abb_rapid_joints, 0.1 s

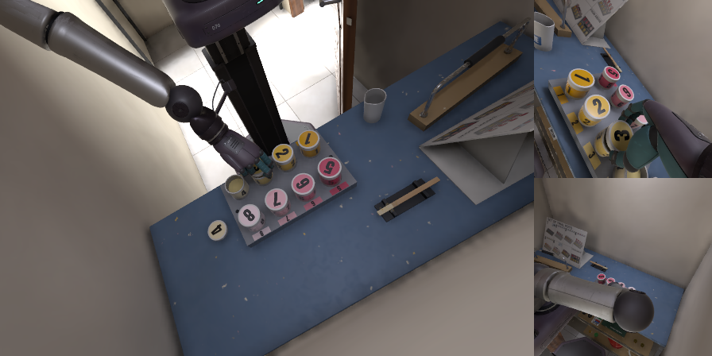R joints 84 79 43 124 27 -13 -125, 370 -108 107, -1 0 -100, 89 46 0, 50, tips 15 14 124, 24 79 125, 6 79 125, -10 42 56, -22 42 51. Torso joints 878. Base. Camera 733 -88 697, -47 -2 -88, 43 87 -25
MoveAbsJ [84.4,78.9,43.1,123.7,27.1,-12.9,-125.1], vmax, fine, tool0;
g_MoveTo 50.1;
Set_thumb [15.4,13.8,124.5];
Set_index [24.2,78.8,125.2];
Set_middle [6.2,79.1,125.1];
Set_ring [-10.3,42.0,56.2];
Set_little [-21.9,42.0,51.0];
Set_torso [878.3];
Set_base [0.0,0.0,0.0];

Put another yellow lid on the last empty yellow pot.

MoveAbsJ [84.7,80.1,42.7,123.3,26.3,-13.2,-125.4], vmax, fine, tool0;
g_MoveTo 35.4;
Set_thumb [18.0,46.0,116.3];
Set_index [22.1,61.5,121.9];
Set_middle [6.0,61.9,120.3];
Set_ring [-10.0,41.8,56.3];
Set_little [-21.3,41.6,51.3];
Set_base [-0.2,0.0,0.0];
